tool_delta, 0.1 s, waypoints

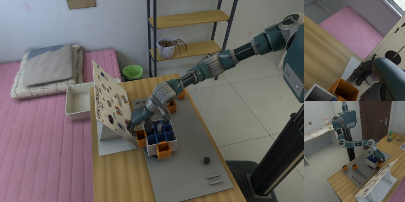R -61 751 559, -1 100 0, -97 -1 -22, 49, tips 15 14 124, 24 78 125, 7 77 125, -10 43 56, -22 42 51. Base. Camera 884, -1 71 71, 100 2 0

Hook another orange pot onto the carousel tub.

R466472480500500500517t500492500i500509500m500509500r500498506l500498505 B500501500
